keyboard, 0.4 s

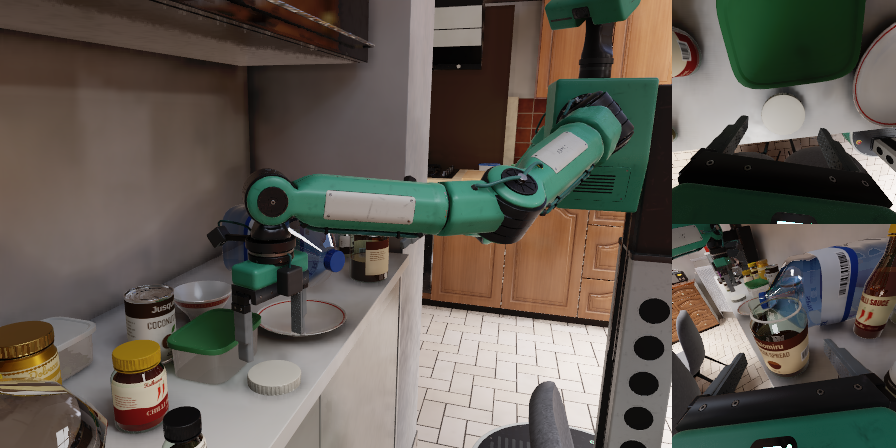R 121 309 1215, -68 31 -66, -69 0 72, 110. L -89 326 692, 0 100 1, 59 -1 81, 99. Camera 1316, 0 22 98, 100 0 0

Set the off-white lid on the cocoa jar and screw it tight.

R> a33 f11 s35 L> d1 f45 s1
